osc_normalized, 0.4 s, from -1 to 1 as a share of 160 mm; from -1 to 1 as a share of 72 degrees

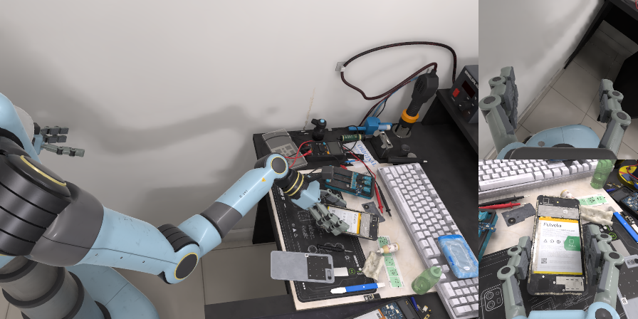R 569 -539 815, 28 -83 -48, -91 -38 12, 70. L 295 157 840, 78 -28 -56, -19 -96 22, 97. Camera -21 -603 1656, 53 35 -77, 60 -80 5

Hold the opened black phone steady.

[-0.050, 0.328, 0.211, -0.155, -0.141, 0.206, -0.12, 0.061, -0.402, -0.188, -0.104, 0.028, -0.338, -0.85]
